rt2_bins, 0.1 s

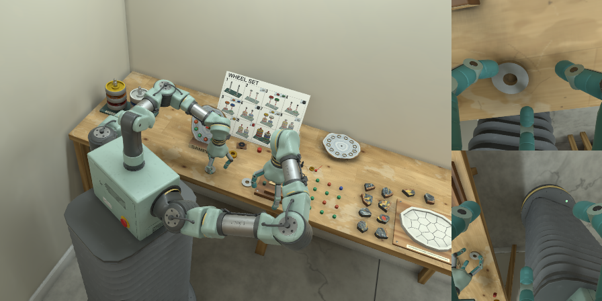R 352 -334 311, 0 1 -100, -99 17 0, 110, tips 0 -63 147, 54 31 147, -54 31 147. L 484 50 38, 0 0 -100, 70 -71 0, 70, tips 0 43 145, 37 -21 145, -37 -21 146. Base. Camera -492 -802 1409, 55 46 -70, 70 -71 10

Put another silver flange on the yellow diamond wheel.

0 128 128 128 128 128 128 58 128 128 128 128 128 128 128 128 128 128 128 128 128 128 128 130 128 128 128 128 128 128 128 128 128 128 128 128
